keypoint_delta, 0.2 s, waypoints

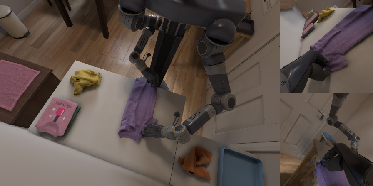R 172 802 439, 37 87 -33, 64 -50 -58, 0, tips 15 39 125, 22 53 126, 4 53 126, -13 47 121, -28 49 109. L 136 820 119, -1 100 0, 96 1 -29, 5, tips 16 -41 121, 21 -59 124, 4 -63 124, -12 -60 122, -28 -62 109. Base. Camera 1615, 7 91 41, 100 -7 0

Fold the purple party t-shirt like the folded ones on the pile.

R500500500t502516494i499490496m500495497r500500500l500500500 L499502500497499500505499498t500498500i500502500m500502501r500501500l500501500 B500500500
